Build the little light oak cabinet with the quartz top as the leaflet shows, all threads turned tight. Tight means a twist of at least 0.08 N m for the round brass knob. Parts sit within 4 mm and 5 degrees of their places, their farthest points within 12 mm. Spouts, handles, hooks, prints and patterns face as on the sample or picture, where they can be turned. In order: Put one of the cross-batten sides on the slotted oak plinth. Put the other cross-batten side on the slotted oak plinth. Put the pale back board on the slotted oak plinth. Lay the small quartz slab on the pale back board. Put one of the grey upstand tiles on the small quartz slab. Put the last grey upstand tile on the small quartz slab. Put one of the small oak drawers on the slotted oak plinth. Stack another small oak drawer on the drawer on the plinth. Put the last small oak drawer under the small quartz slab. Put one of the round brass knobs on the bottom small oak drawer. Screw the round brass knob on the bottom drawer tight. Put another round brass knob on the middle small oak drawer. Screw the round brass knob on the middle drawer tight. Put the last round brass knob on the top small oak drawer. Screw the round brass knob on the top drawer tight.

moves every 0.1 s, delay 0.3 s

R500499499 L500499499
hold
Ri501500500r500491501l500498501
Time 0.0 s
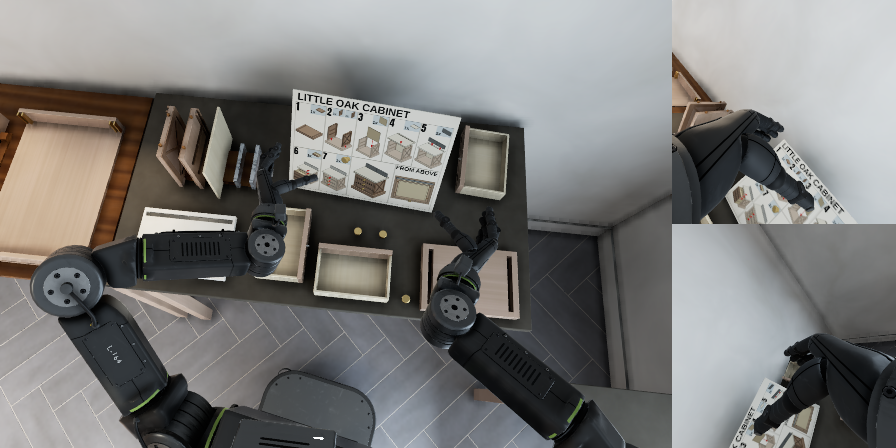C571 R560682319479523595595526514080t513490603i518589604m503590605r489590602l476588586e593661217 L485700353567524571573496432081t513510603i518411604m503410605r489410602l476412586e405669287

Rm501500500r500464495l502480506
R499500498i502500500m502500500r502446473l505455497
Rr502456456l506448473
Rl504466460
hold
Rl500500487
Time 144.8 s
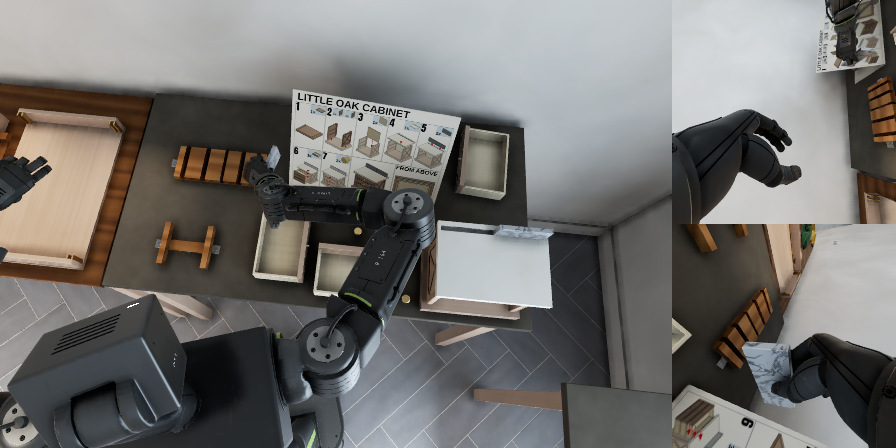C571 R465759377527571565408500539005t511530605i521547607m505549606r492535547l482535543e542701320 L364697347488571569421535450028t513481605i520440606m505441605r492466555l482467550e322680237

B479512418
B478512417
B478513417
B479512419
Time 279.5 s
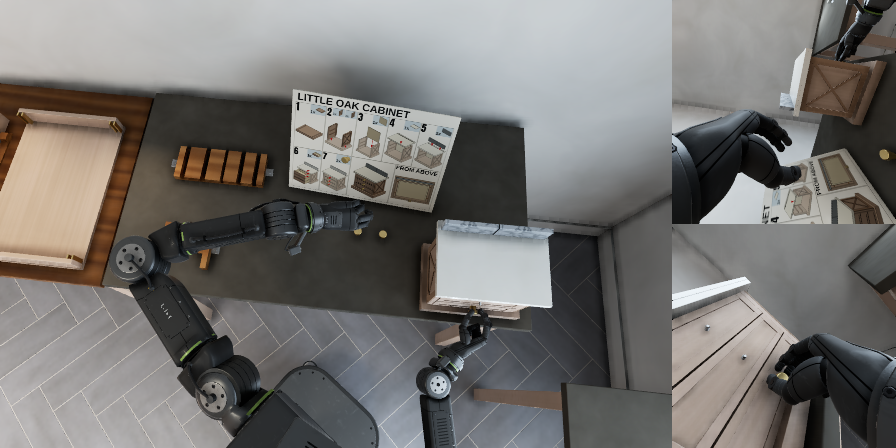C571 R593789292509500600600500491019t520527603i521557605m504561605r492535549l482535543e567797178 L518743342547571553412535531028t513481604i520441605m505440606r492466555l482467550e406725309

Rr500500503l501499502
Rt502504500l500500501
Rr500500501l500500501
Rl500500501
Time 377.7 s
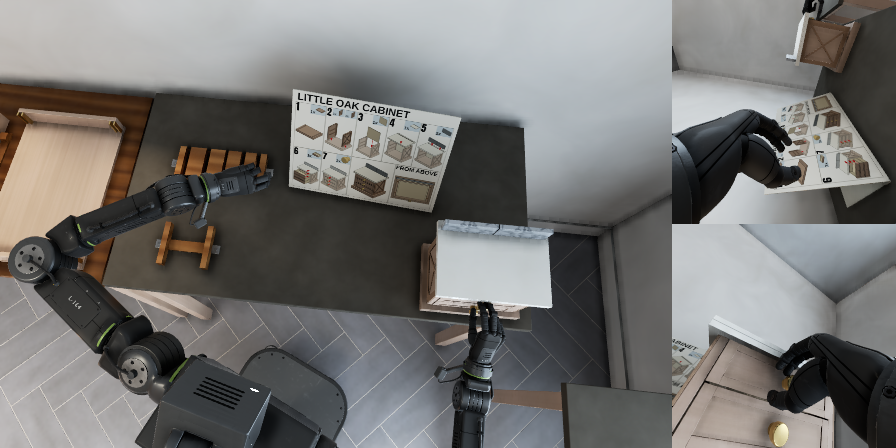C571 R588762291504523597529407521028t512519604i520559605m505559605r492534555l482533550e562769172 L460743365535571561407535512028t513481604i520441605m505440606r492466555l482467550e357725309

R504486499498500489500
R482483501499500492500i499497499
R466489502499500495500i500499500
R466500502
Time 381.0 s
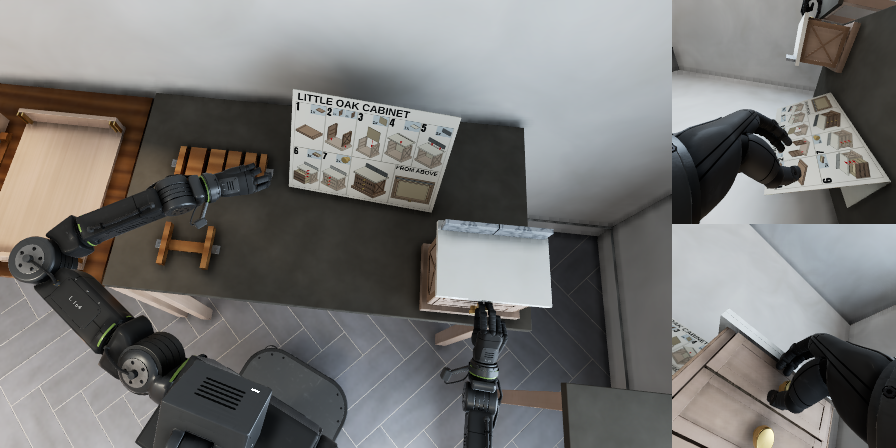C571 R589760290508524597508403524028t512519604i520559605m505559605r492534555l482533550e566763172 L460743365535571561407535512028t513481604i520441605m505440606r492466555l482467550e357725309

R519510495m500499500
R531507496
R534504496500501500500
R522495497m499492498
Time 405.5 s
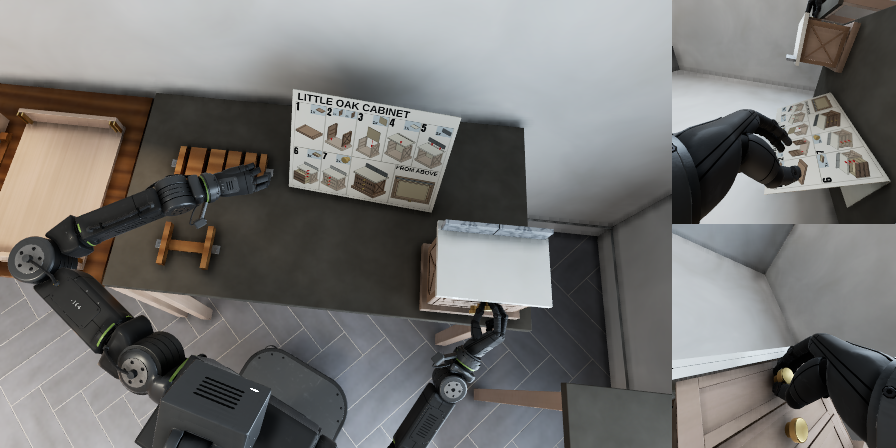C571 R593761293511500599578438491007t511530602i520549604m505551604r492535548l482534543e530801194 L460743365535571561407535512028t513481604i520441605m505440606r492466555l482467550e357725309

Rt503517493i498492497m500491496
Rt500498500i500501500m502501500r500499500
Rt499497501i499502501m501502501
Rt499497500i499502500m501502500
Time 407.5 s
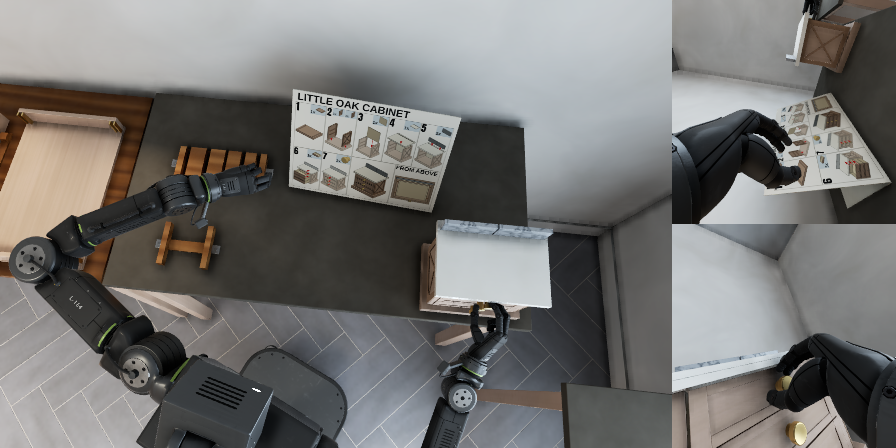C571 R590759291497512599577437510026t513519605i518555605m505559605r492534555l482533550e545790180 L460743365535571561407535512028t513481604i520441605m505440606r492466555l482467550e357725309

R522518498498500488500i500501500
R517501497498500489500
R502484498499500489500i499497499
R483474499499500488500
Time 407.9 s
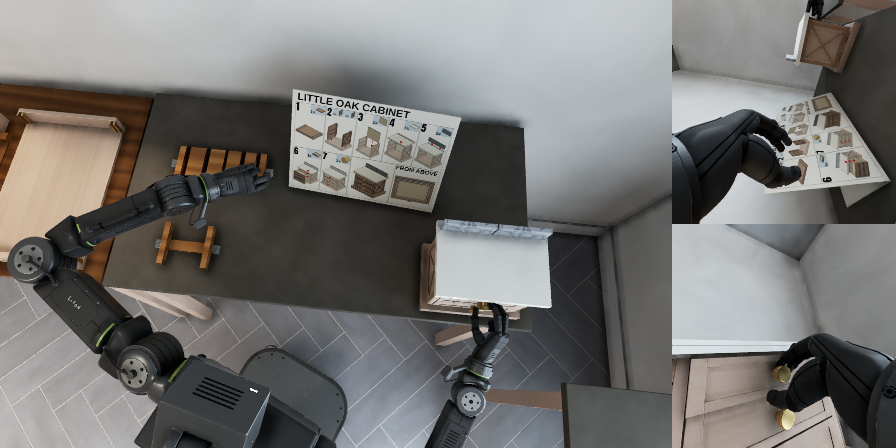C571 R593765291494518598567427517030t513519605i521562606m505560605r492534555l482533550e544791181 L459743365535571561407535512028t513481604i520441605m505440606r492466555l482467550e357725309

R472478501499500488500
R472491502499500488500
R485504502499500489500
R503514500500500489500i501504501e480518521
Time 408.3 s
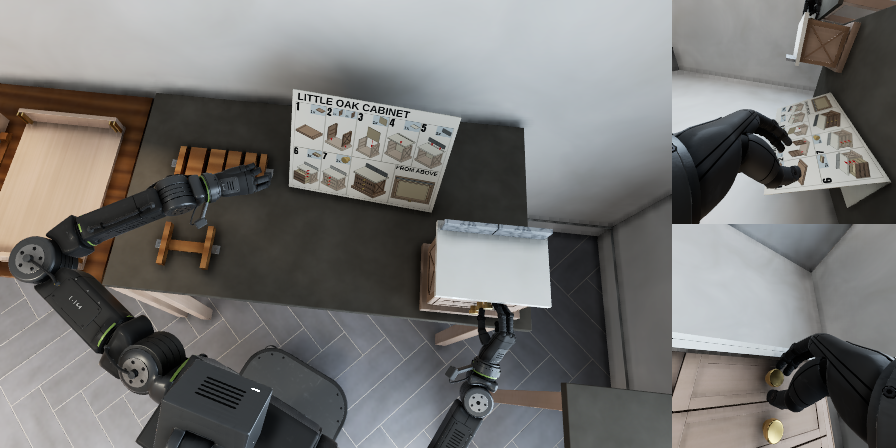C571 R594762290496520598558420519028t513519605i520560605m505560605r492534555l482533550e544792184 L460743365535571561407535512028t513481604i520441605m505440606r492466555l482467550e357725309

R519518498499500488500i501503501e485516527
R530519496499500488500i500501501e493511529
R528509496499500489500m500498500
R517493497499500489500i499498500
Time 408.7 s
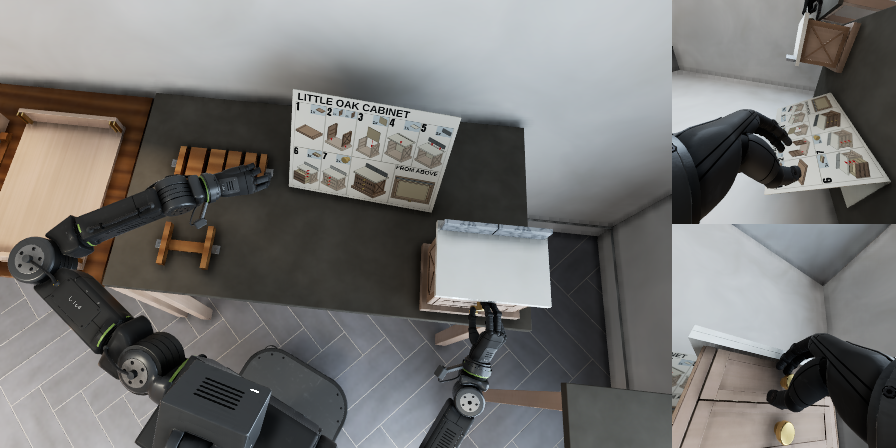C571 R589762291500522598544413520029t513519605i520559605m505561605r492534555l482533550e540794185 L460743365535571561407535512028t513481604i520441605m505440606r492466555l482467550e357725309

R497482499499500489500i499496499
R475480501498500488500
R466489502499500488500
R470500502499500488500
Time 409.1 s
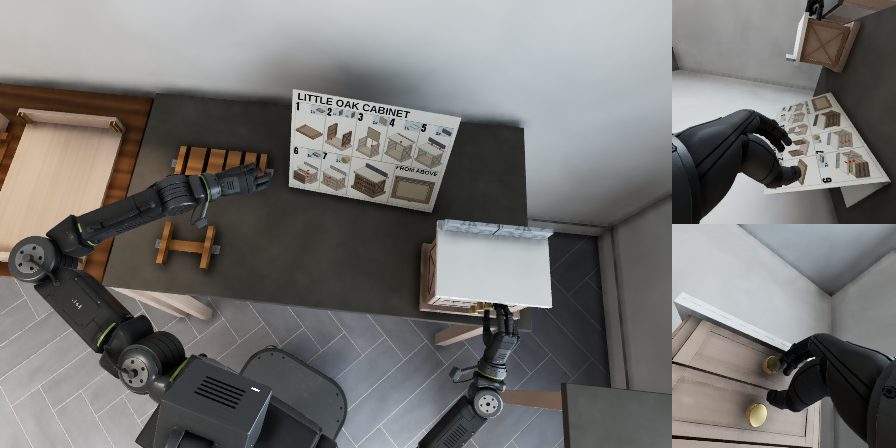C571 R597764290502523597532408521028t513519605i520561606m505560605r492534555l482533550e539797193 L460744365535571561407535512028t513481604i520441605m505440606r492466555l482467550e357725309

R488509501499500489500m500502500
R509512499499500489500
R526512497499500494500
R533510496501500504500e514497511
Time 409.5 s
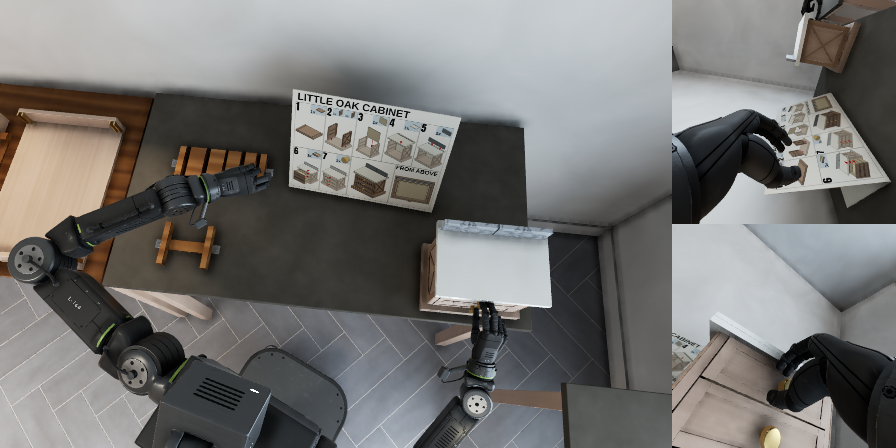C571 R589761291506524597520405522027t513519605i520559605m505558605r492534555l482533550e537797191 L460743365535571561407535512028t513481604i520441605m505440606r492466555l482467550e357725309

R527504496505500512500e508499509
R514494498511502515500m500498500e493505516
R499489501517504514500e475513526
R486489503520506512500i500498500
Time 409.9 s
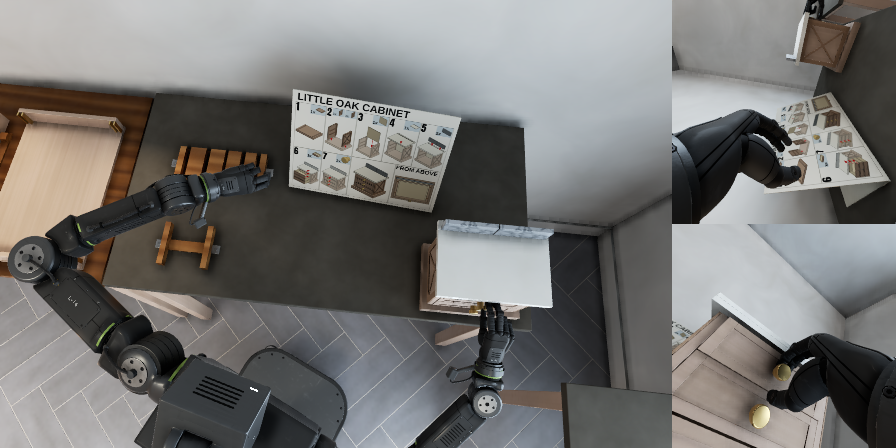C571 R595765291507523597515404522031t513519605i521563606m505561605r492534555l482533550e538798196 L459743365535571561407535512028t513481604i520441605m505440606r492466555l482467550e357725309

R483493503517505509500
R488496502511503505500
hold
Ri500501500
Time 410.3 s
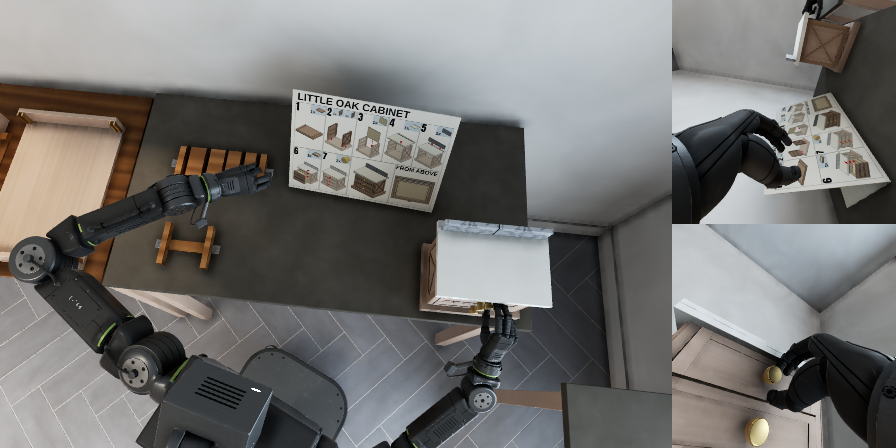C571 R595762291509506599531405503028t513519605i520559605m505560605r492534555l482533550e532801203 L460743365535571561407535512028t513481604i520441605m505440606r492466555l482467550e357725309

hold
hold
hold
R499500499t500503500i500498500m500497500
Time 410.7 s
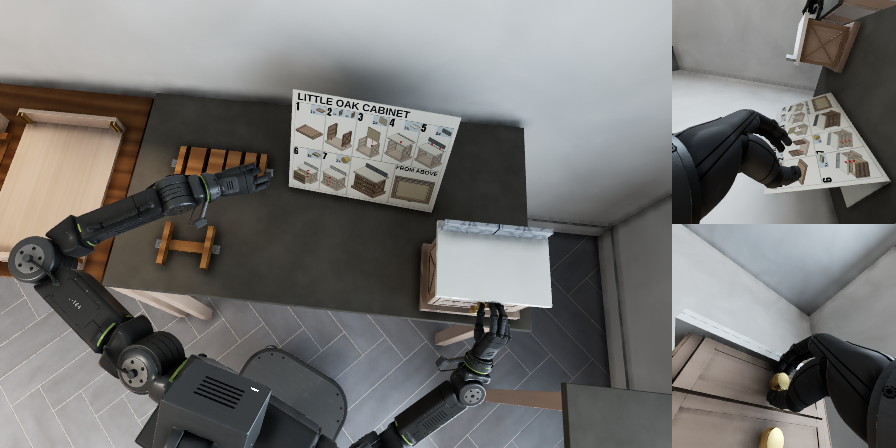C571 R593761292510500599534406496028t513519605i520559605m505560605r492534555l482533550e525803208 L460743365535571561407535512028t513481604i520441605m505440606r492466555l482467550e357725309

Rt500505500i500496500m500495500
Rt500505500m500494500
R500500499500500501500t500505500i500495500m500494500
Rt500499500i500495500m500495500
R500500498500500502500t501510497i500496499m500495498
R500500498500500503500t504532485i498486494m499485492r500500498l501500498
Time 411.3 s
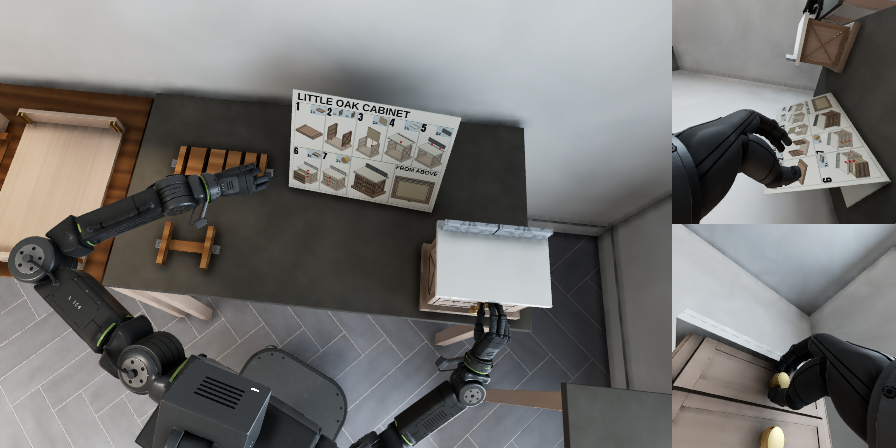C571 R593761292510500599533406496022t513522605i520557605m505557606r492534555l482533550e525803208 L460743365535571561407535512028t513481604i520441605m505440606r492466555l482467550e357725309

R500500499501500506500t507547468i497478488m498477485
R500500500501500509500t508545465i496476487m498476484r500500497
R500500501502500514500i496477487m499476485l500500498
R500501501502500518500t507541468r500500498
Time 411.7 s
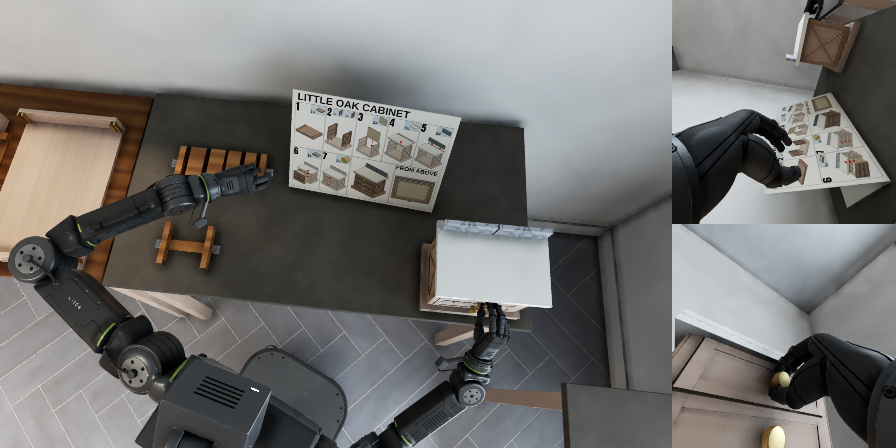C571 R593761292510500599536407497010t513528603i519550604m505551604r492534555l482533550e525804207 L460743365535571561407535512028t513481604i520441605m505440606r492466555l482467550e357725309

R499500501502500521500t505539471i495478489m499478487r500500498l500500498
R499500501502500523500t504535477i496482492m500482490r500500498l501500498
R500499500502500523500t502529483i496486494m500486492r500500498
R500499500502499522500t501523489i497489496m500488494r500500498l500501498
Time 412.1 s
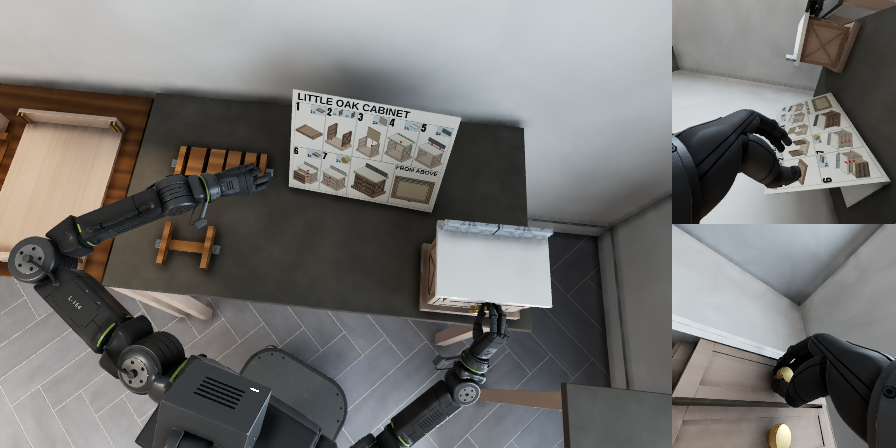C571 R593761292511499599548413494003t515533602i521548603m504548603r492534552l482533547e523804206 L460743365535571561407535512028t513481604i520441605m505440606r492466555l482467550e357725309

R500500499501499520500t499516494i499492498m501492496r500500498
R500500499501499514500t498509497i499496499m500495498r500501498l500500498
Rt498506498i499498499m501496498l500501498
Rt498504499i499499499m500497499
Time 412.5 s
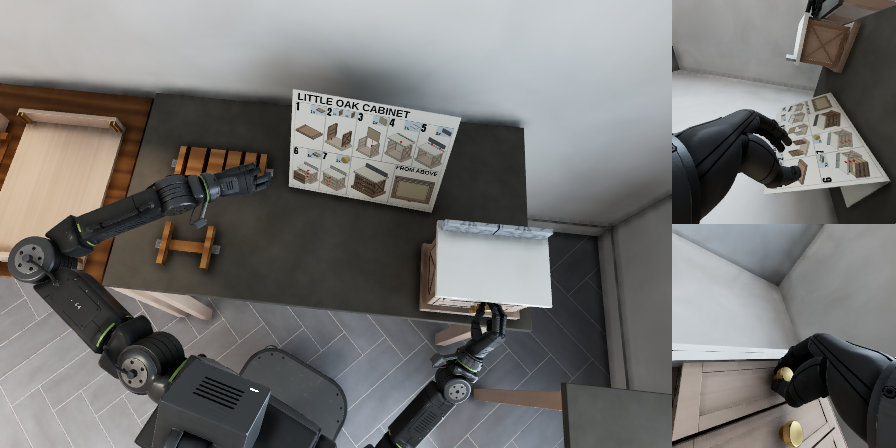C571 R593761292511499599570429492005t514532602i520549604m505549604r492533550l482533545e526803199 L460743365535571561407535512028t513481604i520441605m505440606r492466555l482467550e357725309

Rt499507498i499496499m500495498r500501499
Rt500515494i498491497m500491496
Rt501516494r500501500
R499498499t500505498i499497499m500497499r500500501
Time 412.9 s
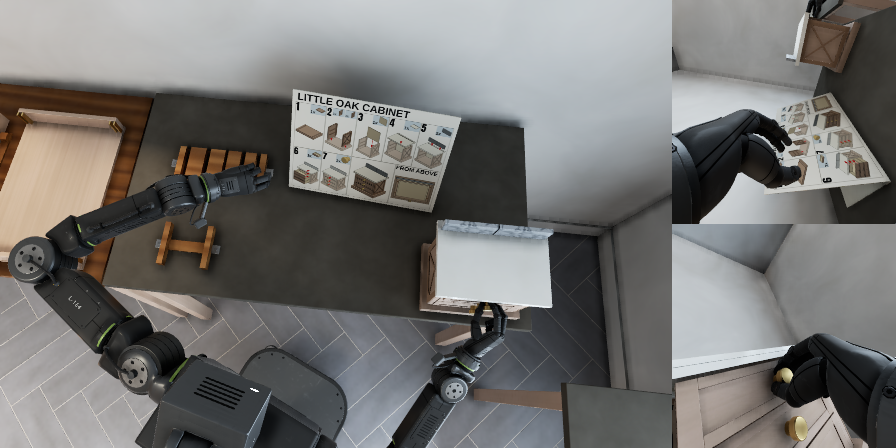C571 R593761292510500599578438492008t513530603i520550604m505550604r492534548l482535543e530801194 L460743365535571561407535512028t513481604i520441605m505440606r492466555l482467550e357725309

R499497498500501500500t500499500i500501500m500501500
Rt500498500i500502500m500502500r500499500
Rt500498500i500503500m500503500
Rt500498500i500504500m500503500
R500499498500500499500t500495500i501507500m500506500r500500501l500500501
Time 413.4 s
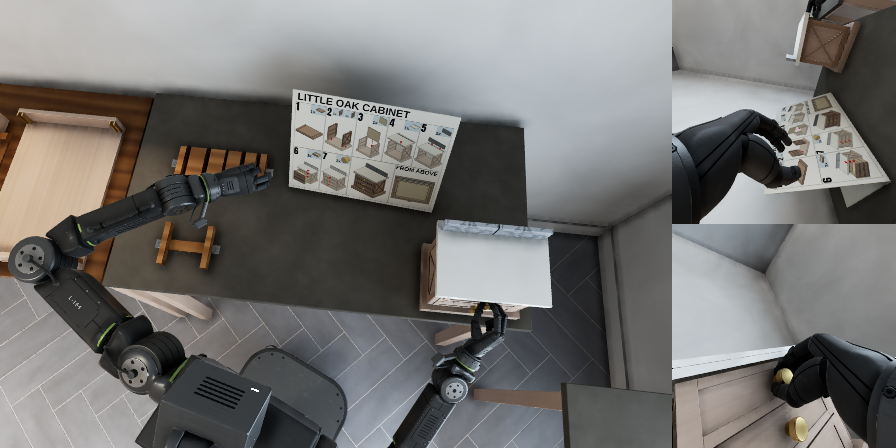C571 R593761292511500599578438492009t513529603i520550604m504550604r492535548l482535543e530801194 L460743365535571561407535512028t513481604i520441605m505440606r492466555l482467550e357725309

R500499498500500496500t500493501i501509501l500499501
R500500498499500492500i501508501m501504501r500499505l500499503
R500500497499500487500t500497501i500502501m501502501l501498504
R500499496498500483500l501499505
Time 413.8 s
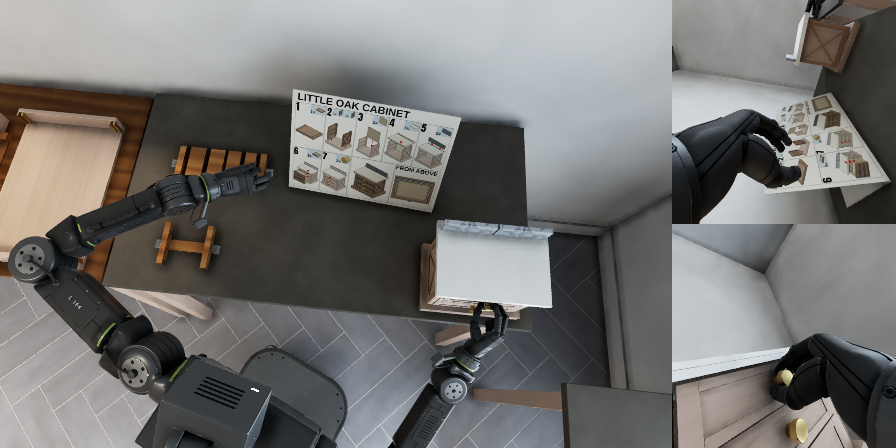C571 R593761292511500599578438491016t513525603i519553604m504554604r492534548l482535543e530801194 L460743365535571561407535512028t513481604i520441605m505440606r492466555l482467550e357725309

R499499495498500480500m500501500e484506522
R499500495498500479500r500500502e488504521
R499500495498500478500l500500502
R499500495498500479500
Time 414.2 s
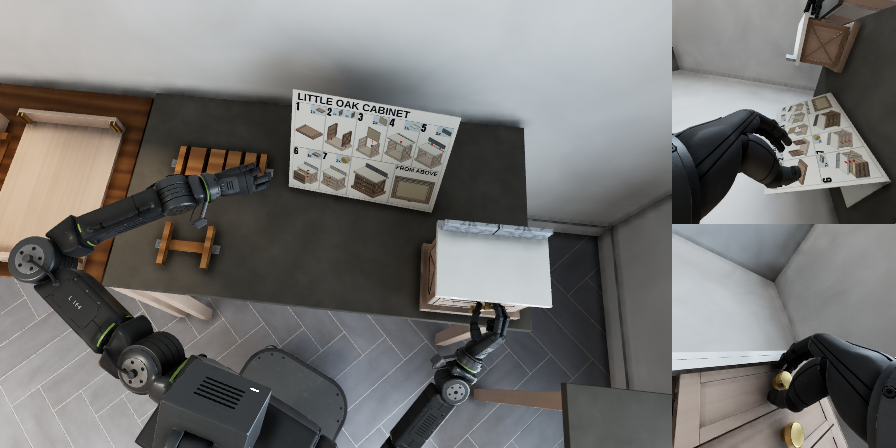C571 R593761292511500599569428492027t512520604i520560605m505558605r492533552l482533547e526803198 L460743365535571561407535512028t513481604i520441605m505440606r492466555l482467550e357725309

R500500495498500482500r500500501
R500500496499500486500
hold
R500499498500500496500
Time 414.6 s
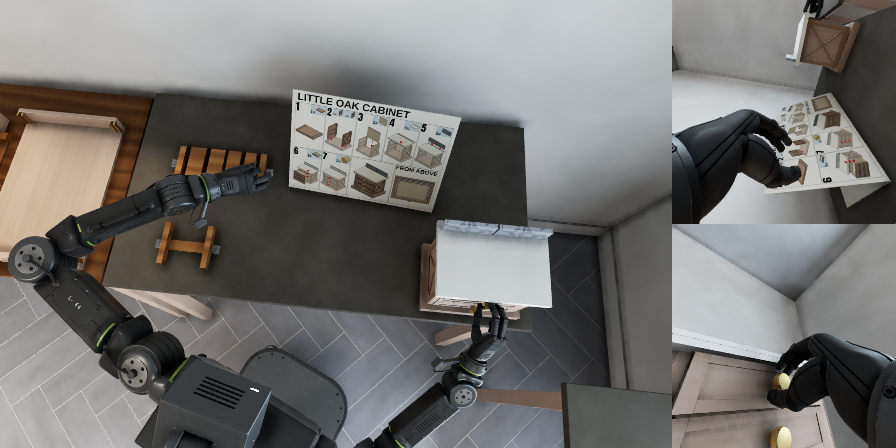C571 R592761290511500599549413494026t512520605i520559605m505559605r492533554l482533550e522804205 L460743365535571561407535512028t513481604i520441605m505440606r492466555l482467550e357725309

hold
hold
R501501499t500503500i500497500m500497500
Rt500505500i500495500m500495500
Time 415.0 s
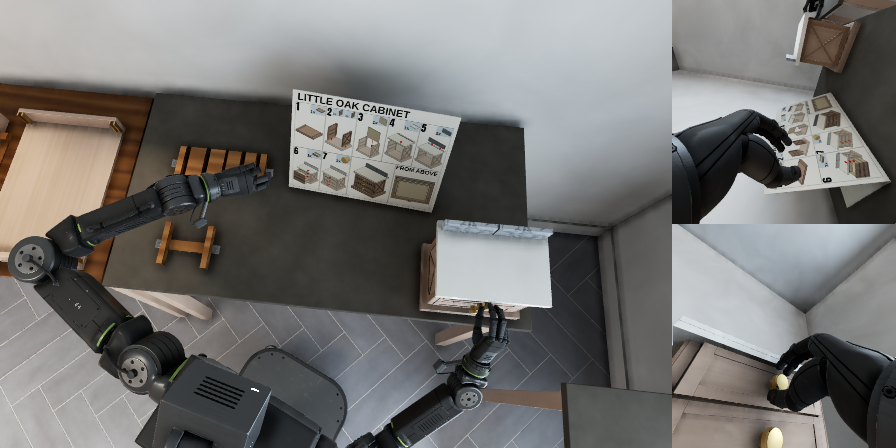C571 R592761290511500599537407495026t512520605i520559605m505559605r492533555l482533550e522804207 L460743365535571561407535512028t513481604i520441605m505440606r492466555l482467550e357725309

R502501499t500505500i500495500m500495500
R501500499t500505500i500495500m500495500
Rt500501500i500499500m500499500
R500500499500500501500t502521492i498490496m500490495r499501499l500500499
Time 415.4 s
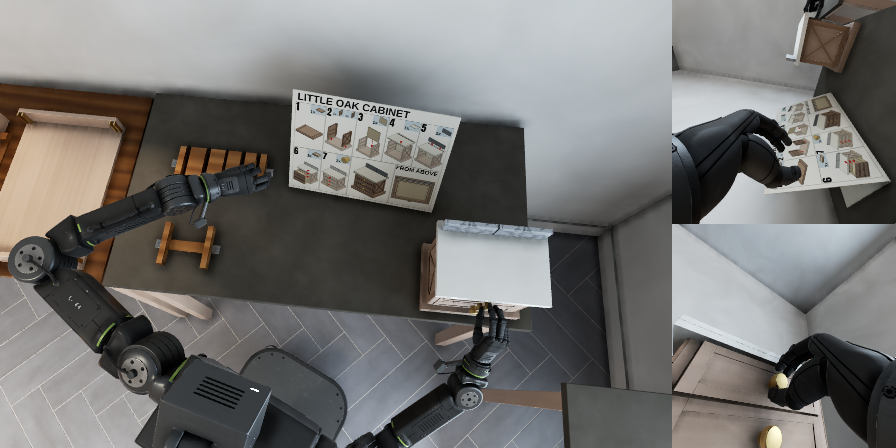C571 R593761290511500599537407496022t512522605i520557605m505557605r492533555l482533550e522804208 L460743365535571561407535512028t513481604i520441605m505440606r492466555l482467550e357725309

R500500500t506540477i497480491m499480489r500500498l500500498
R500500500500500502500t508546466i496475487m499475485r500500497
R500499501500500502500t507543469i496478489m498476486l501500498
R501499503501500503500t505538476i495482492m498478488r500500498l501500498
R501499504501499503500t504535479i496483492m500479489r500500498
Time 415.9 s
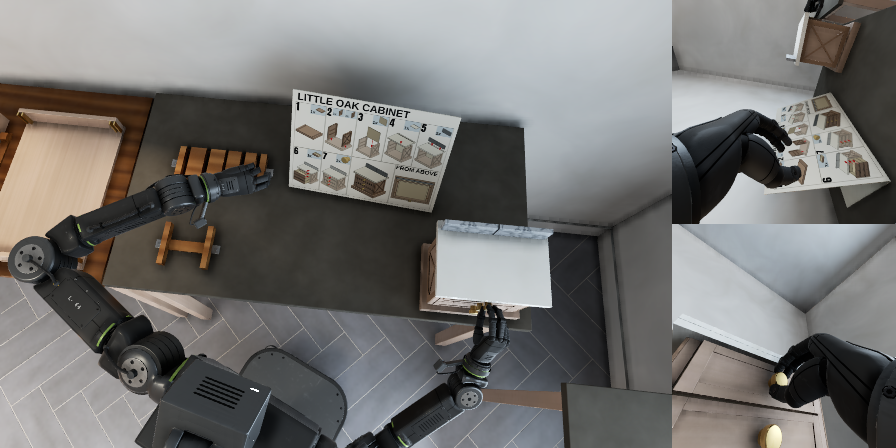C571 R593761290511500599538407496013t513527604i520551604m506553605r492534554l482533549e523804208 L460743365535571561407535512028t513481604i520441605m505440606r492466555l482467550e357725309

R502501505501500504500t502530484i498485494m499483492r500500498l500500498
R501501504501500508500t501529485i499485494m499484493r500500498l500500498
R501501502501500513500t499522491i497494498m502488495r500500498
R501501502501500517500t498518493i498494498m503489496r500501498l500500498
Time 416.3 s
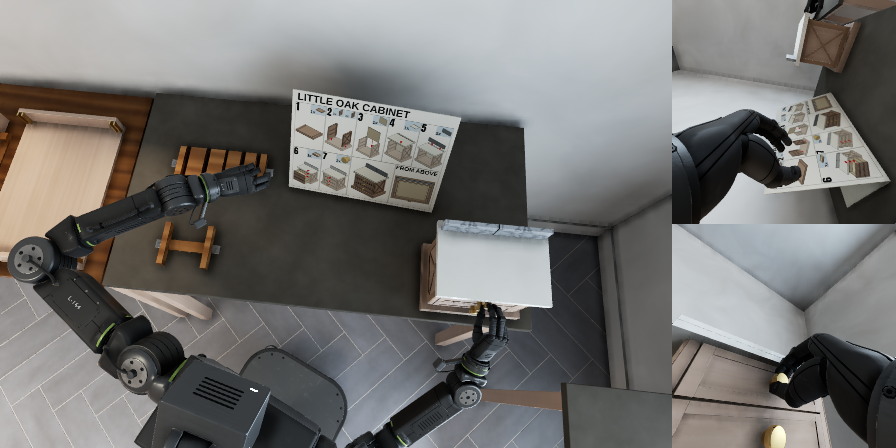C571 R593761291511499599540409495011t515528604i518551605m505553605r492533551l483533547e522804208 L460743365535571561407535512028t513481604i520441605m505440606r492466555l482467550e357725309

R501501502502500519500t499519492m503488495
R500501502502500520500t498519492m501488495l500501498
R501501502502500520500t499519493m500487495r499501499
R501501502502500521500t500522491i498492497m500484493
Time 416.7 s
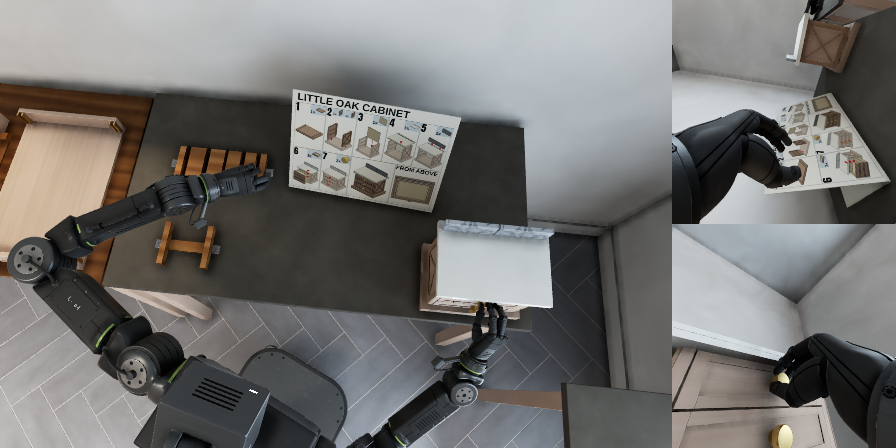C571 R593761291511499599551414494011t514528604i520549604m504554605r492533549l482533545e522804206 L460743365535571561407535512028t513481604i520441605m505440606r492466555l482467550e357725309

R501501502502500520500t502526488i497490496m500482491l500501500
R501502502501499514500r500501499
Rl500501500
Rt504526488r500501499
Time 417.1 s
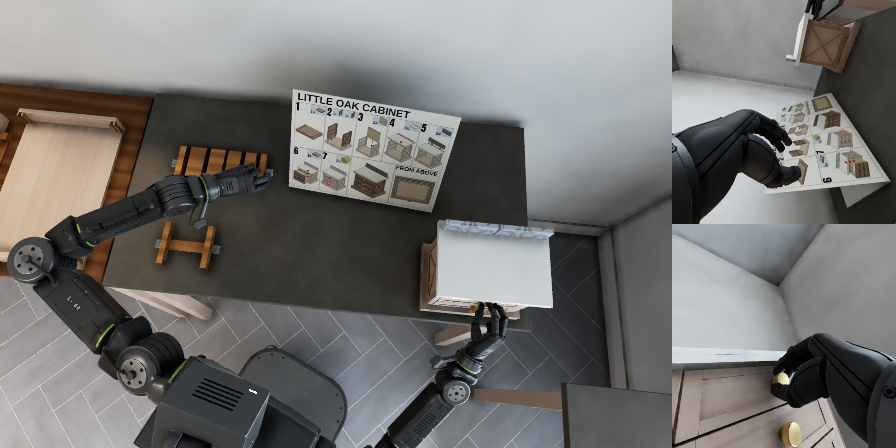C571 R593761291511499599570429492011t512528604i520549604m505555605r492535548l482534543e525803199 L459743365535571561407535512028t513481604i520441605m505440606r492466555l482467550e357725309

R501503502500500501500
Rt505527487m497480491r500501500
hold
Rt504520492i499493498m497485494
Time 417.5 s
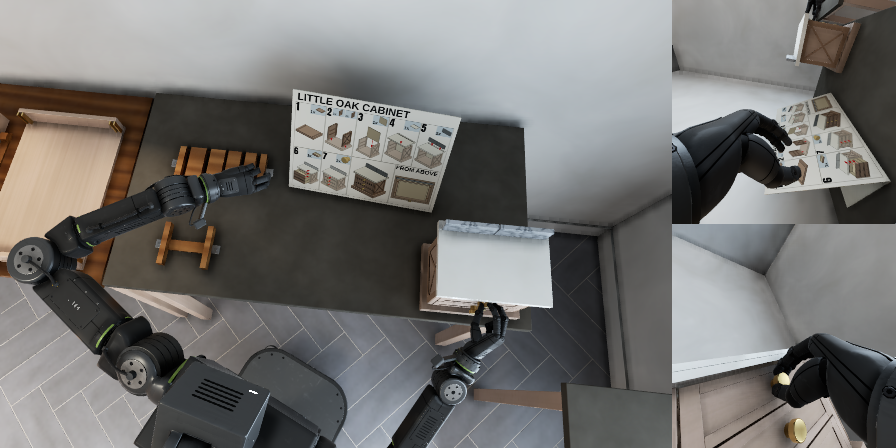C571 R592761291511499599578438491011t511528603i520548604m508556605r492536547l482535543e529801194 L459743365535571561407535512028t513481604i520441605m505440606r492466555l482467550e357725309

R502502501t501507498i500498499m497494498
R502501500t500499500i500501500m499500500r500499500
Rt500499500m500501500
R501501499t500498500i500502500m500502500
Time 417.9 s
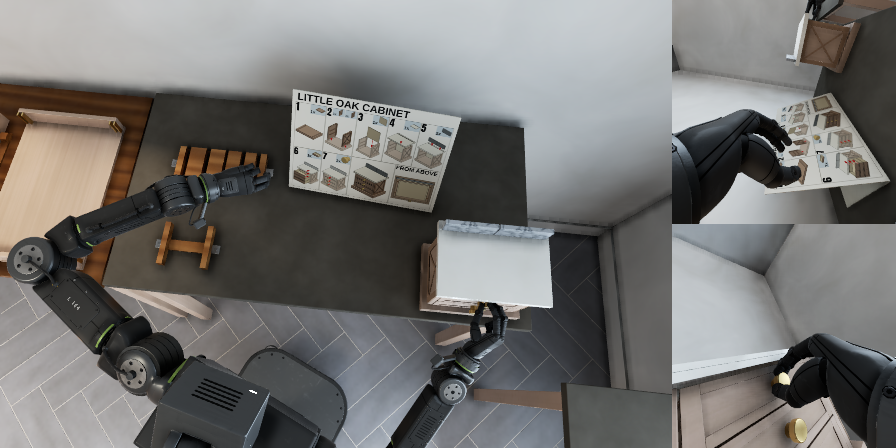C571 R592761291511499599578438491011t511529603i520548604m509556605r492536547l482535543e529801194 L459743365535571561407535512028t513481604i520441605m505440606r492466555l482467550e357725309

R501501499499500499500t500498500i500502500m500502500
R501500498499500496500t500494500i500506500m499505499r500500501l500499501
R501500498499500489500t501494500i499508500r500499503l500500502
R501500498499500483500i499508501m498501500l500499503e482509524
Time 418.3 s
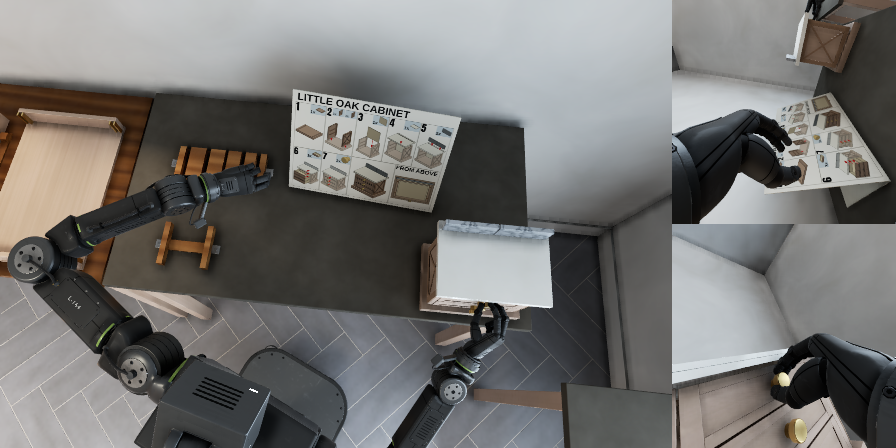C571 R593761292511499599578438491015t511526604i520550604m508558606r492535547l482535543e529801194 L460743365535571561407535512028t513481604i520441605m505440606r492466555l482467550e357725309

R500500499498500479500i500504501m498498501r500499506
R500500499497500476500t501499501l501498504
R500500499497500475500m499498500
R500501499498500476500r500500502l501499503
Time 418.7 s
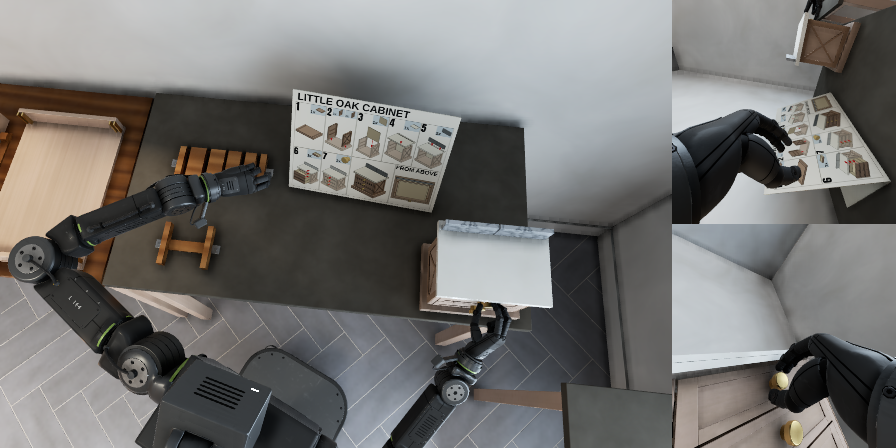C571 R593761291511500599571430492027t512520604i520558605m507562605r492534550l482535545e526802198 L460743365535571561407535512028t513481604i520441605m505440606r492466555l482467550e357725309

R500501499499500483500
Rr500500501
Rl500500501
R500499498
